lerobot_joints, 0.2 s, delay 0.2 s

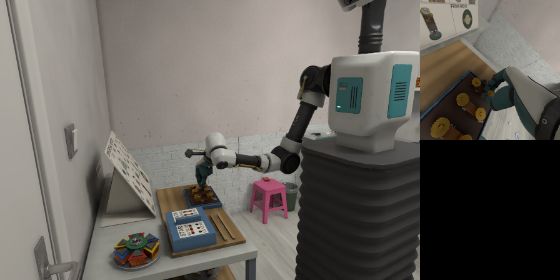R joints 11 10 95 -28 -105 83, 406 -399 58, 1 0 -100, -5 -100 0, 8, tips 22 36 123, 23 55 123, 6 63 125, -10 44 56, -22 42 51. Torso joints 442. Base. Camera 832 555 493, -43 -88 -23, -90 44 -3
{"j1.pos": 11.3, "j2.pos": 10.5, "j3.pos": 95.2, "j4.pos": -28.1, "j5.pos": -104.6, "j6.pos": 83.1, "grip.pos": 8, "thumb_x.pos": 22.4, "thumb_y.pos": 36.2, "thumb_z.pos": 122.6, "index_x.pos": 22.9, "index_y.pos": 55.1, "index_z.pos": 123.2, "middle_x.pos": 6.0, "middle_y.pos": 62.6, "middle_z.pos": 125.0, "ring_x.pos": -9.8, "ring_y.pos": 43.5, "ring_z.pos": 55.6, "little_x.pos": -22.2, "little_y.pos": 42.1, "little_z.pos": 50.9, "t1.pos": 441.8, "forward.pos": 0.0, "left.pos": 0.0, "turn_left.pos": 0.0}

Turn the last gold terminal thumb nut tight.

{"j1.pos": 11.3, "j2.pos": 10.4, "j3.pos": 95.4, "j4.pos": -28.0, "j5.pos": -105.1, "j6.pos": 82.7, "grip.pos": 15, "thumb_x.pos": 22.3, "thumb_y.pos": 31.8, "thumb_z.pos": 122.9, "index_x.pos": 23.2, "index_y.pos": 59.5, "index_z.pos": 123.7, "middle_x.pos": 6.2, "middle_y.pos": 67.0, "middle_z.pos": 125.2, "ring_x.pos": -9.9, "ring_y.pos": 43.7, "ring_z.pos": 55.4, "little_x.pos": -21.6, "little_y.pos": 41.3, "little_z.pos": 51.2, "t1.pos": 441.8, "forward.pos": -0.2, "left.pos": 0.2, "turn_left.pos": 0.0}
